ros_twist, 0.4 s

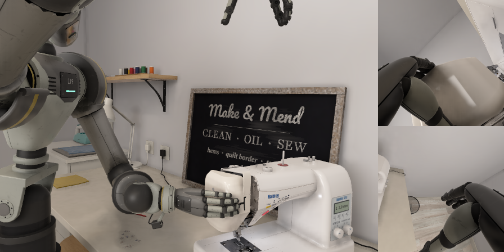R 573 -171 606, 0 0 -100, 100 0 0, 81, tips 13 -10 103, 18 89 104, 3 90 105, -11 90 102, -24 88 86. L 537 -11 211, 81 58 0, -58 81 1, 81, tips 13 21 98, 17 -97 100, 3 -96 102, -10 -95 99, -24 -90 84. Camera 481 -682 472, -4 99 -11, 100 4 2

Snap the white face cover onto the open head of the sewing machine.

right_twist: {linear: {x: 0.000, y: 0.000, z: 0.000}, angular: {x: 0.00, y: 0.00, z: 0.00}}
right_gripper: {position: 0.081}
right_thumb: {thumb_x: 0.000, thumb_y: 0.000, thumb_z: 0.000}
right_index: {index_x: 0.000, index_y: 0.000, index_z: 0.000}
right_middle: {middle_x: 0.000, middle_y: 0.000, middle_z: 0.000}
right_ring: {ring_x: 0.000, ring_y: 0.000, ring_z: 0.000}
right_little: {little_x: 0.000, little_y: 0.000, little_z: 0.000}
left_twist: {linear: {x: 0.019, y: 0.011, z: -0.001}, angular: {x: 0.00, y: 0.00, z: 0.00}}
left_gripper: {position: 0.081}
left_thumb: {thumb_x: 0.000, thumb_y: 0.000, thumb_z: 0.000}
left_index: {index_x: 0.000, index_y: 0.000, index_z: 0.000}
left_middle: {middle_x: 0.000, middle_y: 0.000, middle_z: 0.000}
left_ring: {ring_x: 0.000, ring_y: 0.000, ring_z: 0.000}
left_little: {little_x: 0.000, little_y: 0.000, little_z: 0.000}
